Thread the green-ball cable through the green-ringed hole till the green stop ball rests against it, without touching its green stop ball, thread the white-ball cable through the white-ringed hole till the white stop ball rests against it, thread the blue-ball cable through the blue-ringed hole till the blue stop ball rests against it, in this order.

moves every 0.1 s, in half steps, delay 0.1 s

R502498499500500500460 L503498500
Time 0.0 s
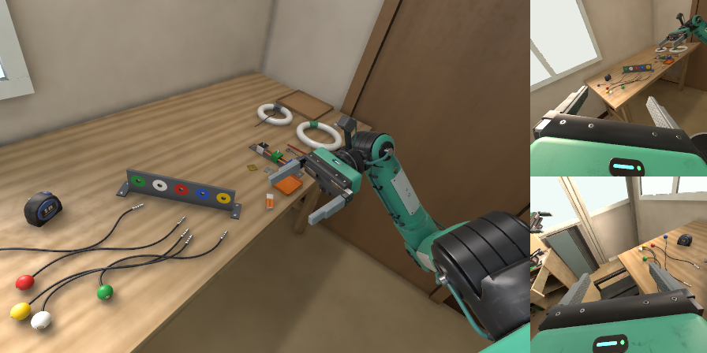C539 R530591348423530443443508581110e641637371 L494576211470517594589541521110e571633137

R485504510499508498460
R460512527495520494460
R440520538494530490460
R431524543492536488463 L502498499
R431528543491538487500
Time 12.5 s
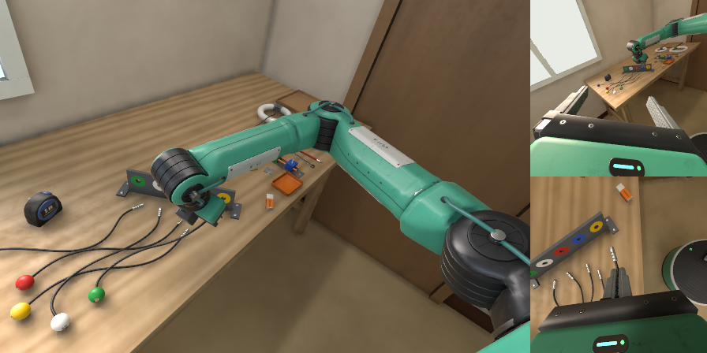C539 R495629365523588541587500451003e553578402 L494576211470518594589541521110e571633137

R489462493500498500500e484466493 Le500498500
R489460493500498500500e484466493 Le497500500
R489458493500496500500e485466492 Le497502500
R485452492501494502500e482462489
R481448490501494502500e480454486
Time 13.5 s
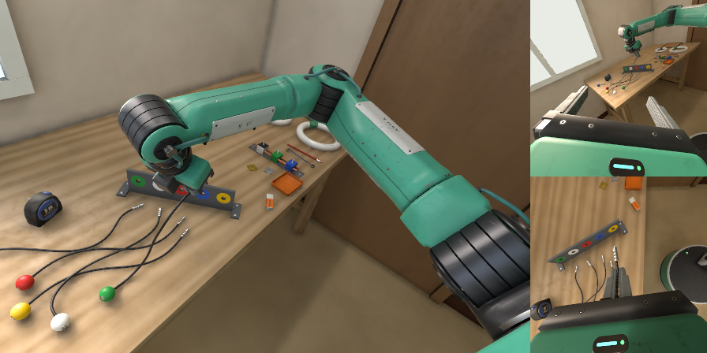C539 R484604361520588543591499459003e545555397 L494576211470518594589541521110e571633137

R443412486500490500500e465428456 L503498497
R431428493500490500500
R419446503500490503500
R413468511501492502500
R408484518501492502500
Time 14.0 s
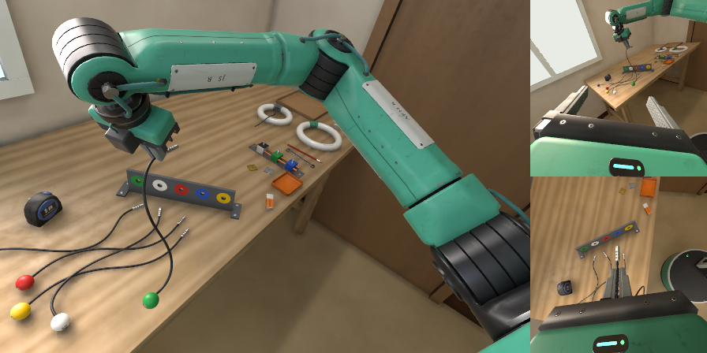C539 R469586359517588544594499467003e536540386 L494576211470518594589541521110e571633137

R406496519501492502500
R406500522500492503500
R409502522501492502500e443496433
R409502522501492502500
R409502522501492502500
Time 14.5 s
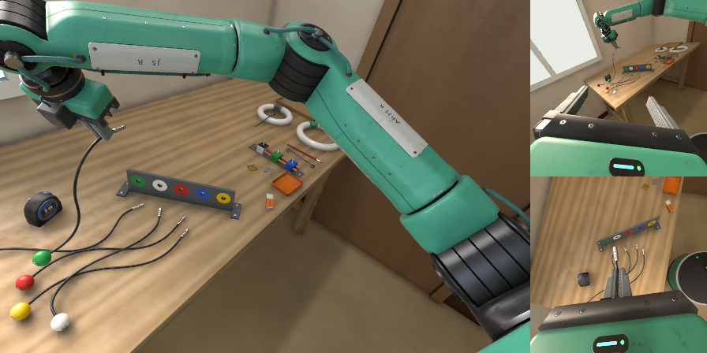C539 R442583364514588545596499473003e523537371 L494576211470518594589541521110e571633137

R419502519500494503500
R438502516500494503500
R462500511
R485500505501498502500
hold
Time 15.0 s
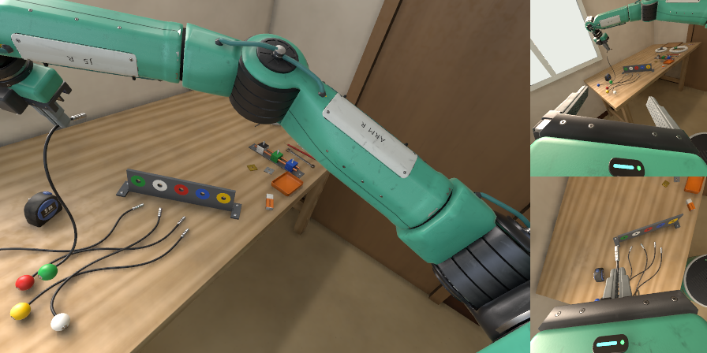C539 R424583369511588545598499478003e511540354 L494576211470518594589541521110e571633137

hold
hold
hold
hold
R506498498
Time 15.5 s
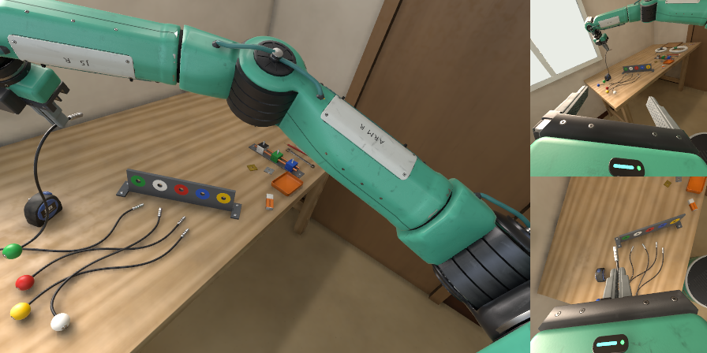C539 R423584369511588546598499478003e510540354 L494576211470518594589541521110e571633137

hold
hold
hold
R503496497
hold
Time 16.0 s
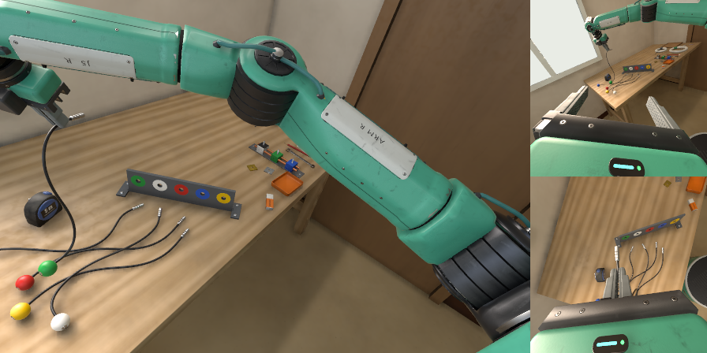C539 R423584369511588546598499478003e510540354 L494576211470518594589541521110e571633137

hold
hold
hold
hold
hold
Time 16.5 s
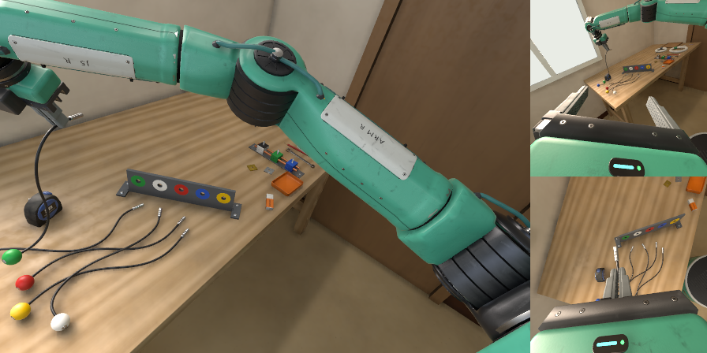C539 R423584369511588546598499478003e510540354 L494576211470518594589541521110e571633137

hold
hold
hold
hold
hold
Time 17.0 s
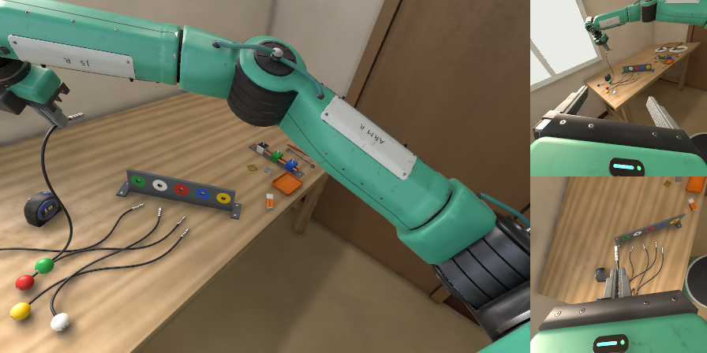C539 R423584369511588546598499478003e510540354 L494576211470518594589541521110e571633137

hold
hold
hold
hold
hold
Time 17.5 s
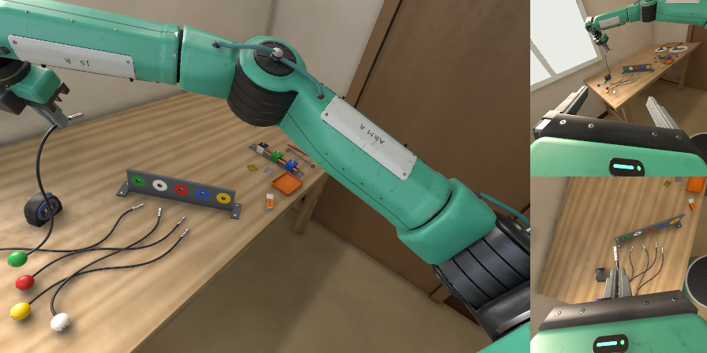C539 R423584369511588546598499478003e510540354 L494576211470518594589541521110e571633137

hold
hold
hold
hold
hold
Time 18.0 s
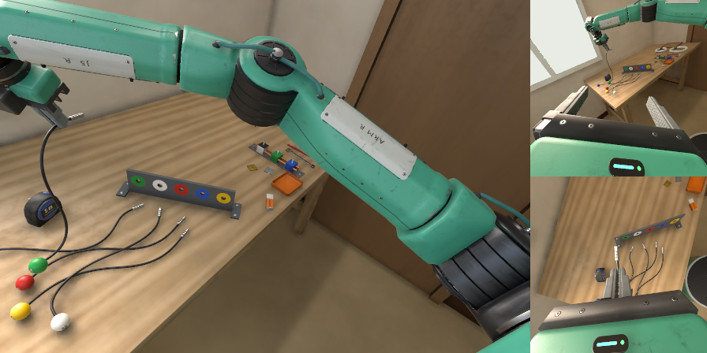C539 R423584369511588546598499478003e510540354 L494576211470518594589541521110e571633137

hold
hold
hold
hold
hold
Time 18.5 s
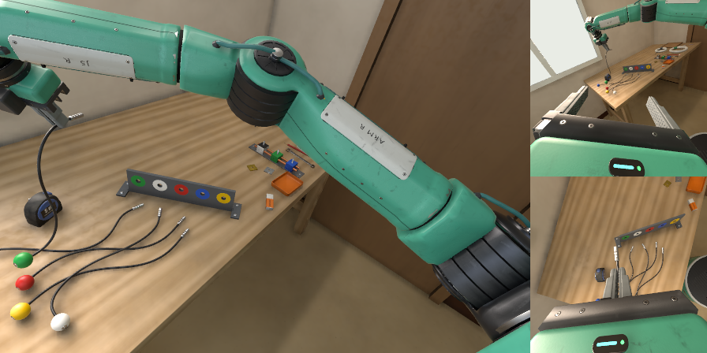C539 R423584369511588546598499478003e510540354 L494576211470518594589541521110e571633137

hold
hold
hold
hold
hold
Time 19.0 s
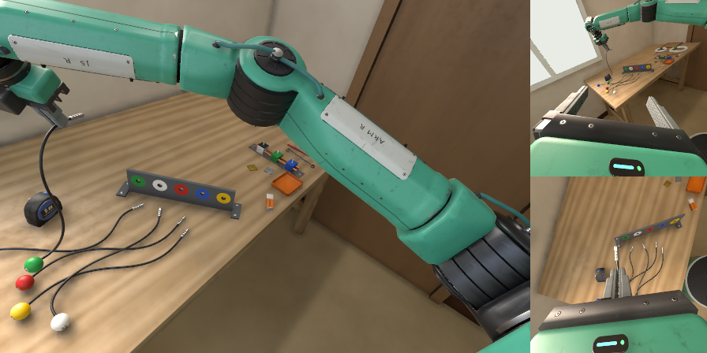C539 R423584369511588546598499478003e510540354 L494576211470518594589541521110e571633137

hold
hold
hold
hold
hold
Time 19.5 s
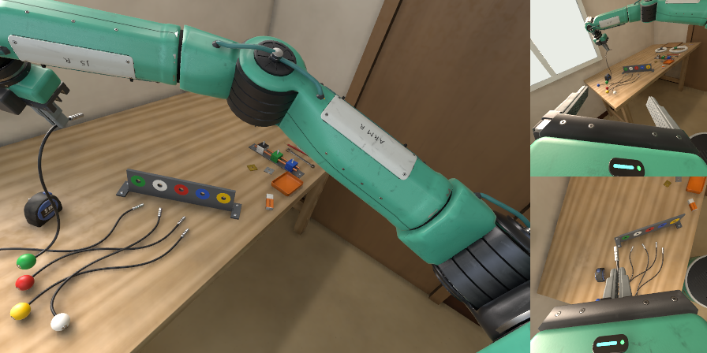C539 R423584369511588546598499478003e510540354 L494576211470518594589541521110e571633137

hold
hold
hold
hold
hold
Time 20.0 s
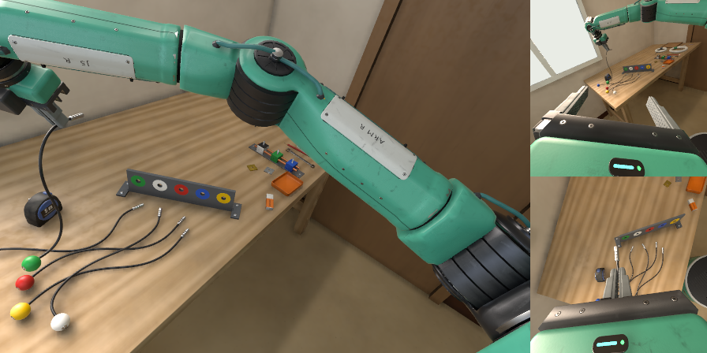C539 R423584369511588546598499478003e510540354 L494576211470518594589541521110e571633137

hold
hold
hold
hold
hold
